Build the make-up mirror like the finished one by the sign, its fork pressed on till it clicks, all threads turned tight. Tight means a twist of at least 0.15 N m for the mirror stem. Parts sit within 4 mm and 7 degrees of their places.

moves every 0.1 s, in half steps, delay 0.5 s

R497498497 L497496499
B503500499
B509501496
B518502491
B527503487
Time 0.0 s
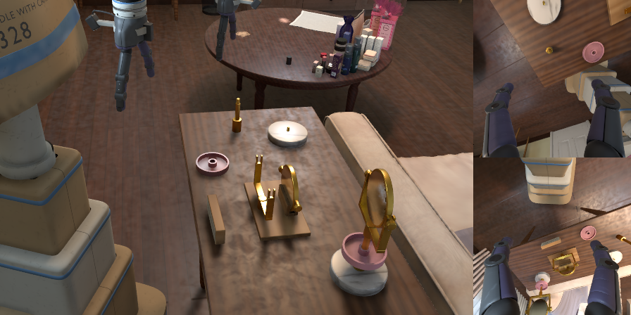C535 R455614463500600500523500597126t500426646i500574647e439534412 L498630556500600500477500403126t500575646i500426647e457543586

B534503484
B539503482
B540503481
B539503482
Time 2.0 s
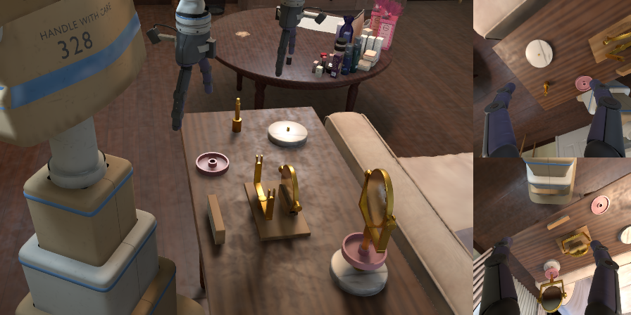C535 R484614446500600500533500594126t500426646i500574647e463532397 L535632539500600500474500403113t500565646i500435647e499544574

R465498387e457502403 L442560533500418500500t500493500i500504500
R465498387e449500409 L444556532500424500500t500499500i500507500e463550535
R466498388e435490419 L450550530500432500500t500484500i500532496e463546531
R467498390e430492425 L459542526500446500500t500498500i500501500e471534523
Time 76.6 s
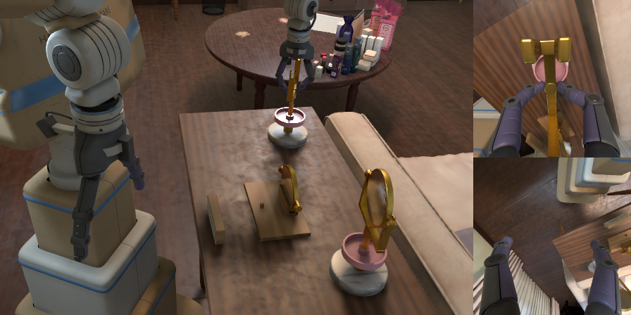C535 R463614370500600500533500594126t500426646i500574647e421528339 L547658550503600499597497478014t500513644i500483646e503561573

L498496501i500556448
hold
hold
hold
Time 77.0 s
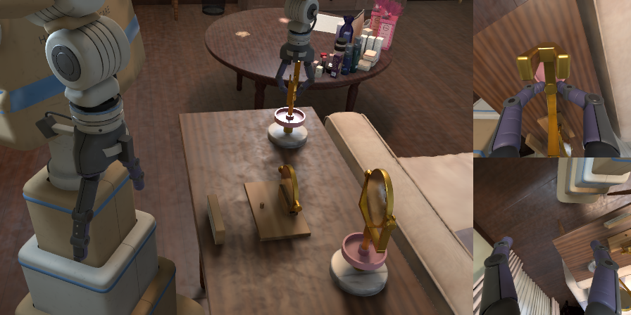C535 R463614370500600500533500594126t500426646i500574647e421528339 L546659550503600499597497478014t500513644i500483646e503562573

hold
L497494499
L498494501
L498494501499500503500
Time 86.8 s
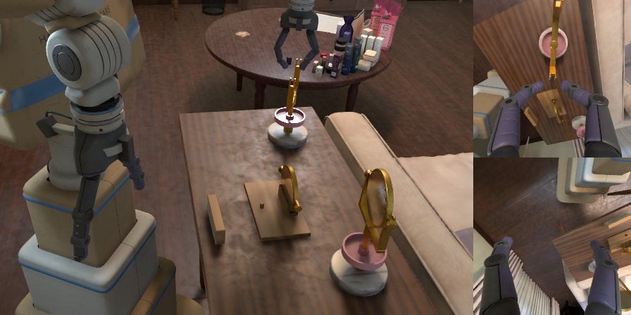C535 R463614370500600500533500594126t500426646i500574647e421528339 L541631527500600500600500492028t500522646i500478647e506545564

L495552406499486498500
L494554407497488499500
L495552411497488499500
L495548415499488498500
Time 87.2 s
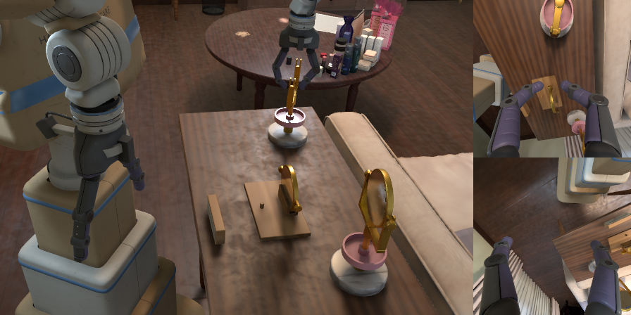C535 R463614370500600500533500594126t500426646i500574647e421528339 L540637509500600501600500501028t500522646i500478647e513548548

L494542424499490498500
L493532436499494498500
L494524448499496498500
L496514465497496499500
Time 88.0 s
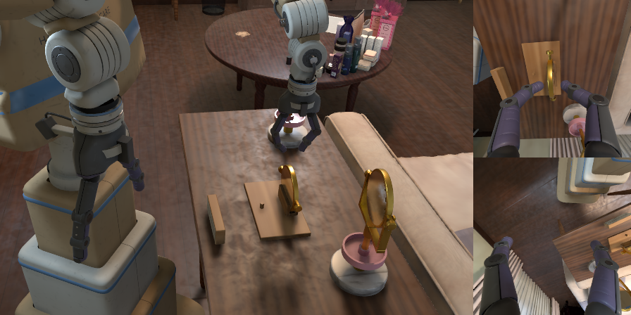C535 R463614370500600500533500594126t500426646i500574647e421528339 L539658472500600501598500517028t500522646i500478647e515563514

hold
hold
L498498505
L499498507
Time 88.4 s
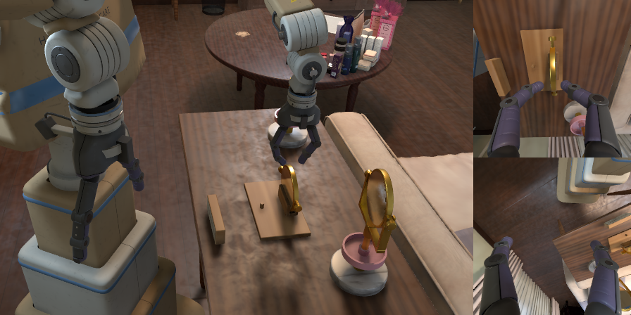C535 R463614370500600500533500594126t500426646i500574647e421528339 L539660469500600500598500518028t500522646i500478647e514565511

hold
hold
hold
L499512503
L499528503
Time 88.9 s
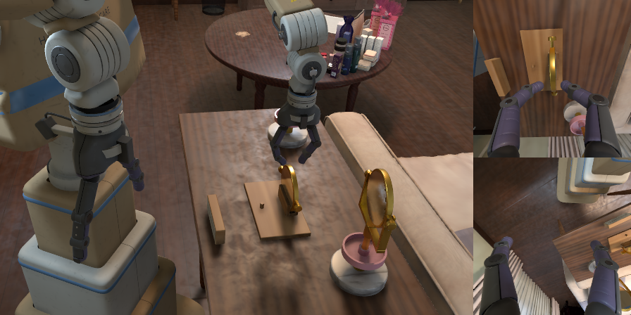C535 R463614370500600500533500594126t500426646i500574647e421528339 L539660469500600500598500518028t500522646i500478647e515565512

L499542503502500499500
L499542503
L496532502
L497518503
L499508503
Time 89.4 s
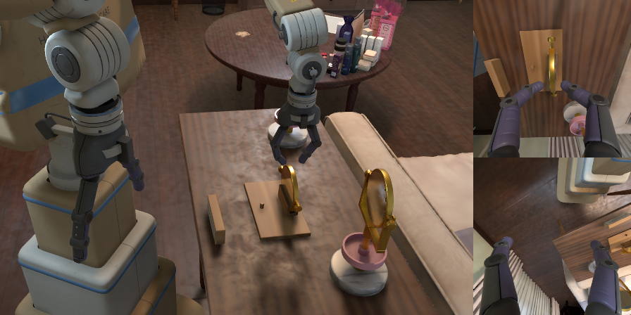C535 R463614370500600500533500594126t500426646i500574647e421528339 L539662470500600500598500518028t500522646i500478647e514567511

L499502503
hold
hold
hold
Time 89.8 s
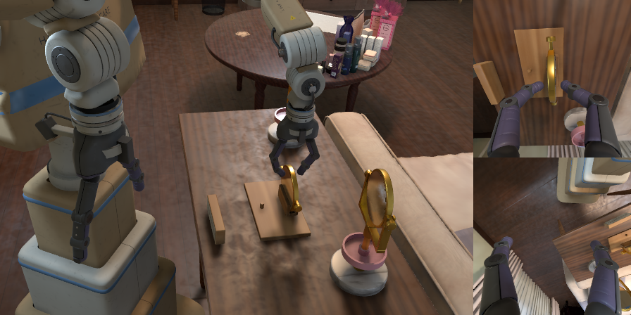C535 R463614370500600500533500594126t500426646i500574647e421528339 L539670470500600501598500519028t500522646i500478647e513572509

L497500503t500495500i500506499
L496502502
Lt500495500i500506500
Lt500495500i500505500
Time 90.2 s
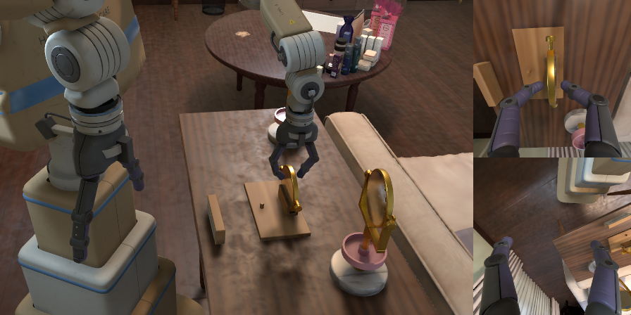C535 R463614370500600500533500594126t500426646i500574647e421528339 L539671469500600500598500518028t500522646i500478647e513573509

Lt500495500i500505500
Lt500495500i500505500
Lt500495500i500505500
Lt500501500i500502500
Lt500492497i500511495
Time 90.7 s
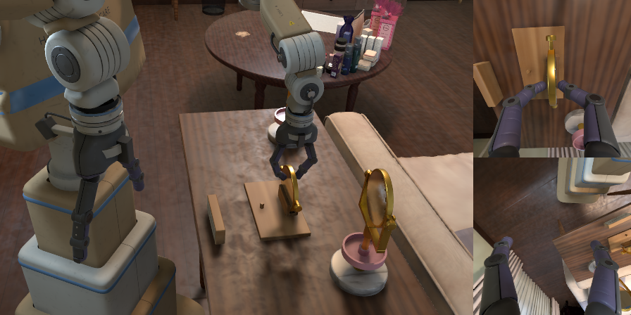C535 R463614370500600500533500594126t500426646i500574647e421528339 L539671469500600500598500518016t500516646i500484647e513573509

Lt500484492i500523488
Lt500478488i500530482
L497494503t500479489i500529483
L497478503
L499458503
L500436504
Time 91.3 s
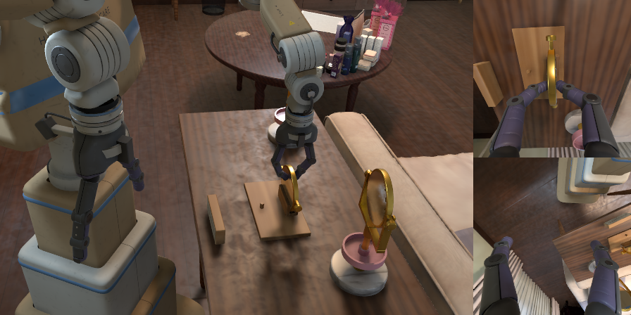C535 R463614370500600500533500594126t500426646i500574647e421528339 L539671469500600500598500518006t500512646i500489646e513573509

L498420512498502501500
L500412530498504501500
L503410549501508502500
L504414566501510502500
L505416574501512502500e498436564
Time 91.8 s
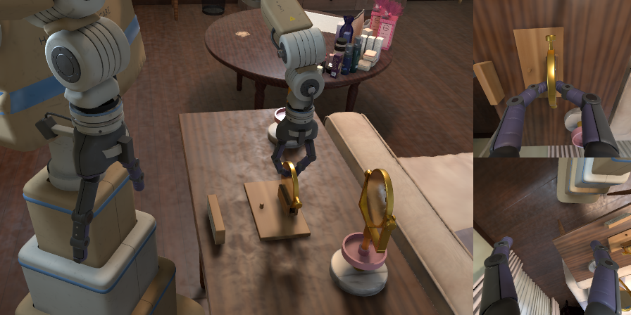C535 R463614370500600500533500594126t500426646i500574647e421528339 L539666469500600500598500518006t500511645i500489646e514568511

L506418582501512502500e491430567
L506422582501514502500e486438565
L506426586501514502500e483450568
L506430586501514502500e478452561
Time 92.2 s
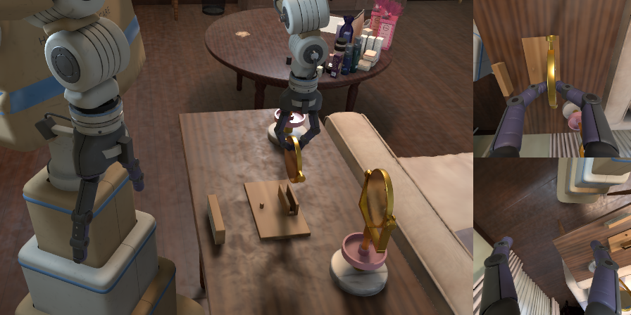C535 R463614370500600500533500594126t500426646i500574647e421528339 L540649476500600500599500514006t500511645i500489646e516556522

L506432591501514502500e472450557
L506436593501514502500e470458554
L505442595501514502500e472468553
L507446599501514502500
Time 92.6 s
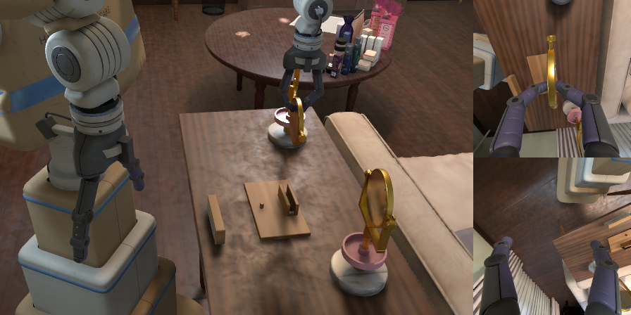C535 R463614370500600500533500594126t500426646i500574647e421528339 L541633492499600500600501505006t500511645i500489646e513543538

L508458601503512501500
L507468605503512501500
L507486605503512501500
L507504605500512500500
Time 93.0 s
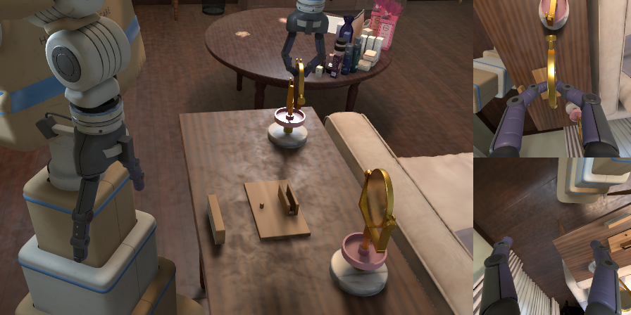C535 R463614370500600500533500594126t500426646i500574647e421528339 L543618514498600499600502494006t500511645i500489646e507534551

L505530589502510499500
L502548571502510499500
L500556541
L499552518502504499500
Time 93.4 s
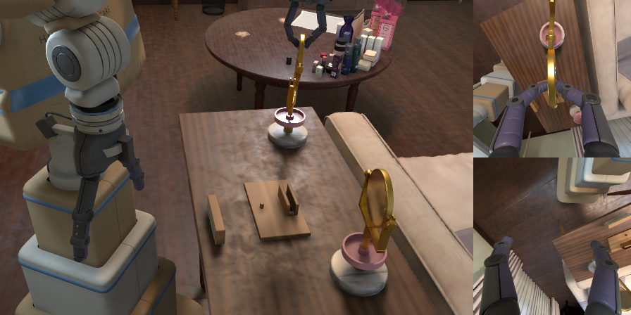C535 R463614370500600500533500594126t500426646i500574647e421528339 L545612535497600500599503485006t500511645i500489646e501533562

L497538503
L497522499
L497508497
L497502499
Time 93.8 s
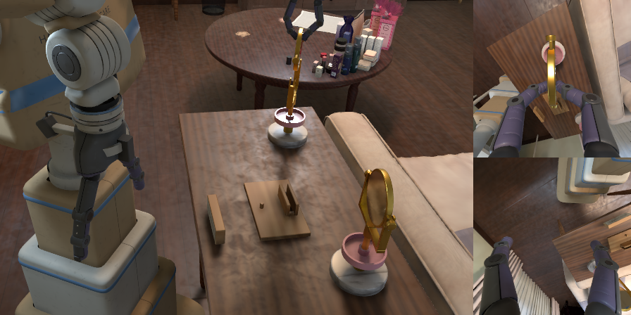C535 R463614370500600500533500594126t500426646i500574647e421528339 L546620550497600500598503479006t500511645i500489646e499539570

hold
hold
hold
hold
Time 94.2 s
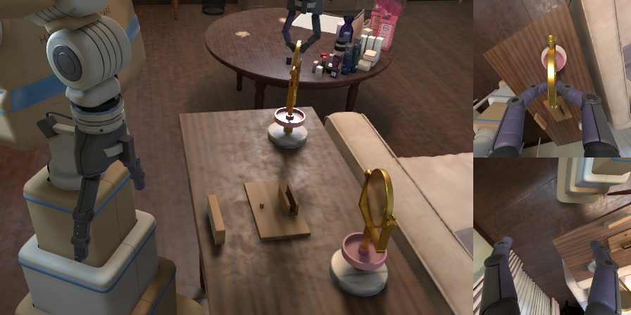C535 R463614370500600500533500594126t500426646i500574647e421528339 L546627551497600501597503478006t500511645i500489646e500542570

L495494498
L494494496
L496494495
hold
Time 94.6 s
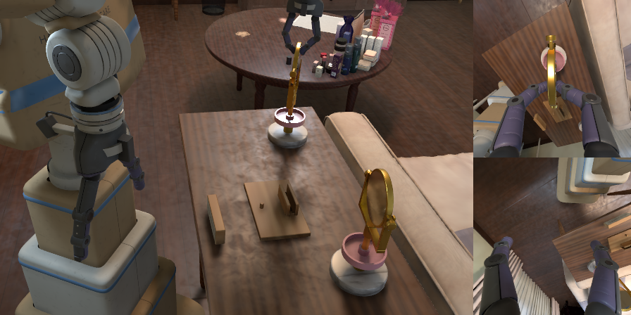C535 R463614370500600500533500594126t500426646i500574647e421528339 L546628551497600501597503478006t500511645i500489646e500542570

L497496497
hold
hold
hold
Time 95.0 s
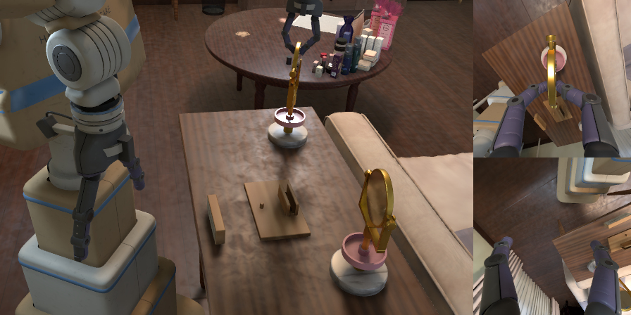C535 R463614370500600500533500594126t500426646i500574647e421528339 L546628550498600501597503478006t500511645i500489646e500542570

L497498499
L497502499
L497504499
L497506499
L497506499
L496506500
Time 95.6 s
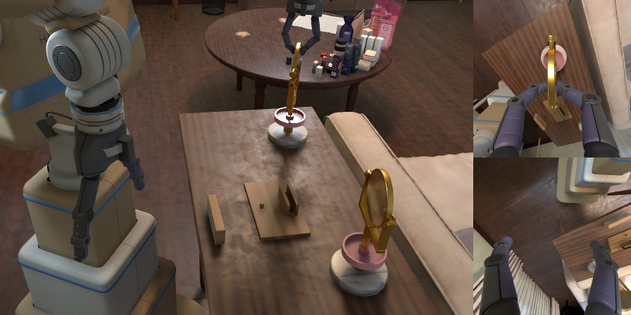C535 R463614370500600500533500594126t500426646i500574647e421528339 L546628550497600501597503478006t500511645i500489646e500542570

L496506500
L496508500
L497506499
L497506499
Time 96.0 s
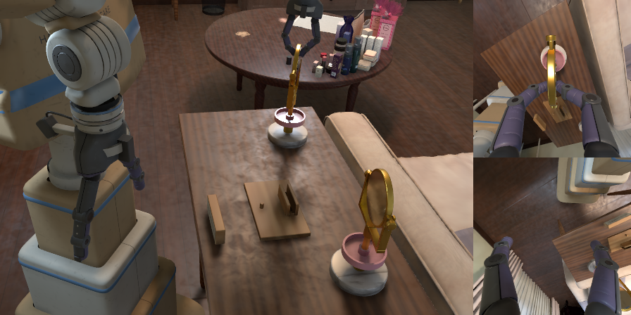C535 R463614370500600500533500594126t500426646i500574647e421528339 L546630550497600501597503478006t500511645i500489646e501543570

L497506499
L497506499
L497506499
L496506500
